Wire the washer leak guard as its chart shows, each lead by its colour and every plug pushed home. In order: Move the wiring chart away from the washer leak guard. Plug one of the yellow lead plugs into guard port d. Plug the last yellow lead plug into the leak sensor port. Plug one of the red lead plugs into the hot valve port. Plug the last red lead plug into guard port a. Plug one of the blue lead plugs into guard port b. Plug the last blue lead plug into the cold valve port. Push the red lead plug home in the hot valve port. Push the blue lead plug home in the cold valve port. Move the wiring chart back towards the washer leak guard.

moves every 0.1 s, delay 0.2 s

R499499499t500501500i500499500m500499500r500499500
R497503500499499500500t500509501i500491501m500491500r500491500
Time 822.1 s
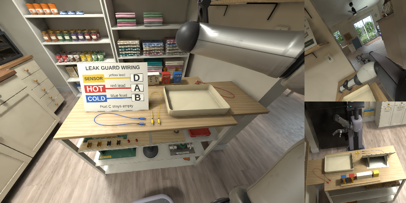C542 R566522353551522583585500448080t513490603i518589604m503590605r489590602e567521270 E490543

R494509500498498501500t500512501i500486501m500488500r500488500
R488521501496495502500t500514501i500487501m500488500r500489500
R481534502494492504500t500512500i500489500m500488500r500488500
R475545503491489504500t500512500i500489500m500488500r500488500
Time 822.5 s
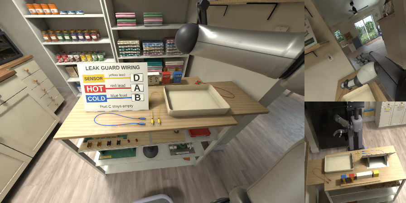C542 R565524353550524584586500449066t513500605i518577605m503580605r490580602e567521270 E490543

R471550504490488505500t500510500i500491500m500488500r500488500
R470553504489488505500t500511499i500495499m500497499r500494500
R471554504489488505500t500501500i500497500m500497500r500497500
R471554504489487504500t500506499i500494499m500496499r500499500
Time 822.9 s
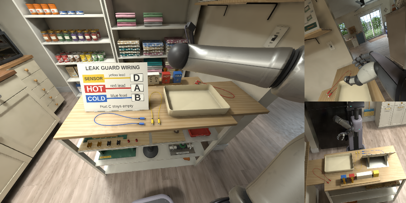C542 R555542355535537586593500462037t513515605i518564605m503565605r490565602e569524274 E490543

R471553504489487503500t502519495i500487497m500491498
R471553504489487503500t500505500i500498500m500499500
R470553504488488503500t500493501i500506501
R470554505488488502500t499488502
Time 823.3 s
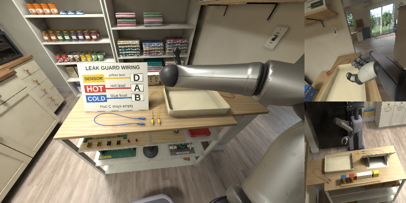C542 R546560356522548585597500475018t514526602i518555604m503560604r490564602e568526278 E490543

R471554505488488502500
R472554506489487501500i500501500
R472554506489488501500
R474551507490489501500
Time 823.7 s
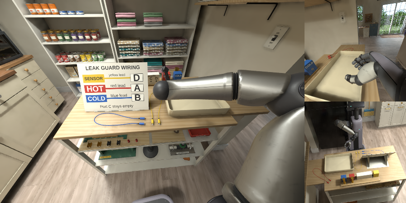C542 R534582358507561579600500492034t513516604i518563605m503563605r490564602e564531287 E490543

R478547508491491501500
R484538509494493500500
R490528509
R495517506499498500500
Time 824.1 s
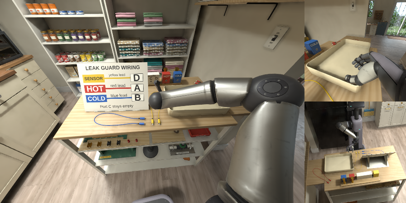C542 R526600361498570572600500503035t513516604i518563605m503563605r490564602e559536294 E490543

R498508503
hold
hold
hold
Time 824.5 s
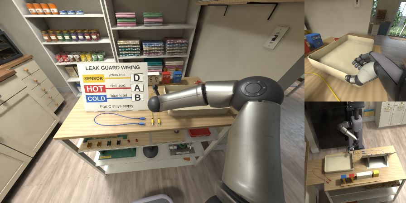C542 R525605363496570571600500505035t513516604i518563605m503563605r490564602e557539297 E490543

hold
hold
R499498498
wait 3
R499500500
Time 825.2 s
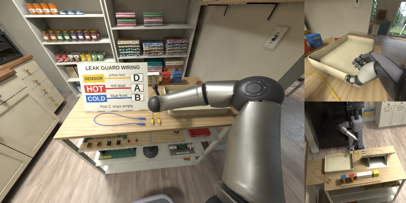C542 R525604363496570571600500505035t513516604i518563605m503563605r490564602e557538297 E490543

R499507503500498498500e499506505
R498515507500497497500e496510508
R498523511500495495500
R498526513500495495500
R499524512500495495500
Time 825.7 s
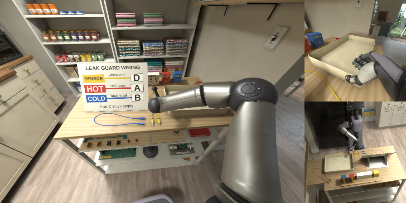C542 R525609365496571571600497508035t513516604i518563605m503563605r490564602e556541299 E490543

R499520509500496496500
R499512505500497497500
hold
hold
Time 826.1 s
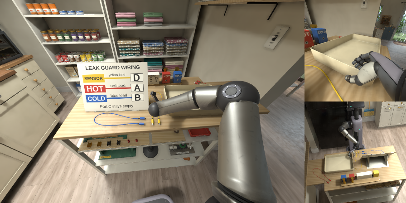C542 R524617369496571570599491514035t513516604i518563605m503563605r490564602e553545302 E490543

hold
Rt500504500i500496500m500496500r500495500
Rt500505500i500495500
Rm500496500r500495500
Rt500504500i500495500m500496500r500494500
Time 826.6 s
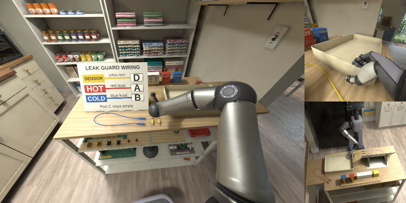C542 R524617369496571570599491514031t513517604i518561605m503561605r490561602e552545302 E490543

Rt500503500i500496500m500496500r500495500
Rt500503500i500495500m500496500r500494500
Rt500504500i500495500m500496500r500494500
Rt500504500i500495500m500496500r500494500
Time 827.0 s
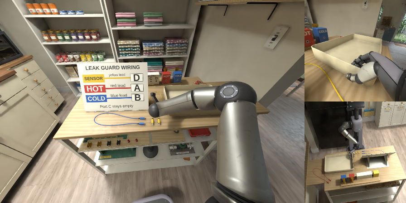C542 R524617369496571570599491514021t513522604i518555605m503556605r490555602e552545302 E490543

Rt500504500i500495500m500496500r500494500
Rt500504500i500495500m500496500r500494500
Rt500504500i500495500m500495500r500494500
Rt500504500i500495500m500495500
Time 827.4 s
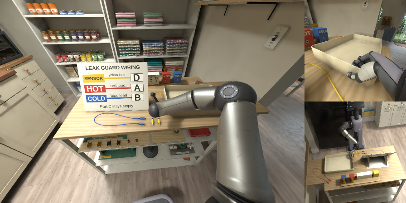C542 R524617369496571570599491514011t513526604i518549605m503551605r490547603e552545302 E490543

Rt500504500i500494500m500495500
Rt500504500m500495500
Rt500505500i500499499m500496500
Rt500504498i499496498m500500499r500496500
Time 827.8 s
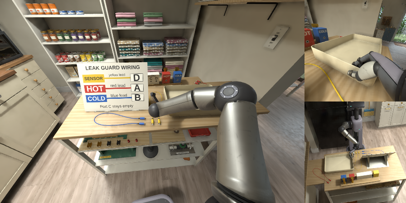C542 R524617369496571570599491514002t513530604i518545606m503546605r490543603e552545302 E490543

Rt501509496i499493497m500500498
Rt501514494i499490496m500498498
Rt501513495r501496498
hold
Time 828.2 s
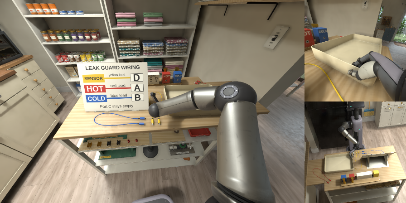C542 R524617369496571570599491514000t513532604i517543605m503543604r489540603e552545302 E490543

hold
R499499499
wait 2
R500499493
R500499486
R501499480
R502499479
R502499481
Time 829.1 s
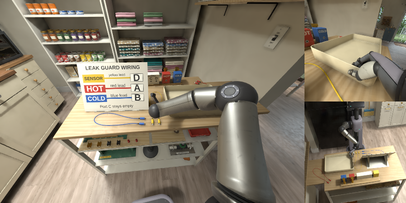C542 R525617366496571570599491514000t513532604i517543605m503543604r489540603e553544301 E490543

R501499485
R500499491
hold
R499499498
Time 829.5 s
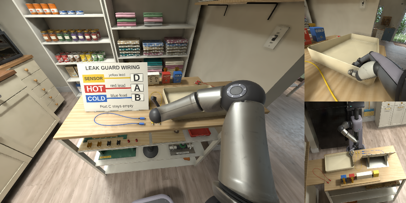C542 R525617361496571570599491514000t513532604i517543605m503543604r489541603e555543300 E490543

Ri500493497
hold
Rt500510497i500495498r501496498
Rt500503499i499498499m500499500r500499499
Rt500499500i499501500m500501500r500501500
Rt500498500i500502500m500502500r500502500
Rt500497500i500503500m500504500r500503500
Rt500496500i500504500m500505500r500504500
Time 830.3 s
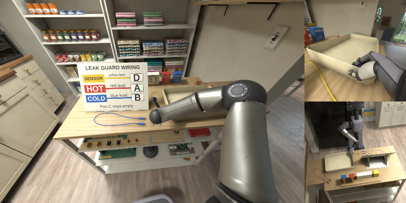C542 R525617360496571570599491514002t513530604i518545605m503544604r489543603e555543300 E490543

Rt500488500i500514500m500513501r500518499
Rt500487500i500516500m500514501r500517500
Ri500513500m500513501r501512499
Rr501507499
